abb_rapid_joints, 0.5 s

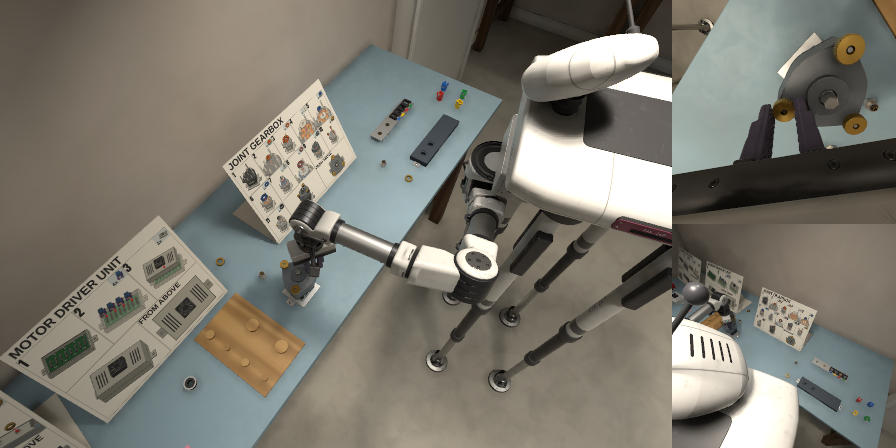R joints -95 109 87 101 71 90 -138, 606 335 969, -1 0 -100, 75 66 -1, 22. Torso joints 581. Base. Camera 371 776 1968, 19 -49 -85, -94 -35 -1
MoveAbsJ [-94.7,109.3,86.5,100.7,70.6,90.4,-138.0], vmax, fine, tool0;
g_MoveTo 22.3;
Set_torso [581.0];
Set_base [0.0,0.0,0.0];

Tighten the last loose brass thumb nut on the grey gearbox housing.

MoveAbsJ [-94.3,103.8,82.0,100.7,74.8,95.6,-74.3], vmax, fine, tool0;
g_MoveTo 12.3;
Set_base [0.0,0.1,0.0];
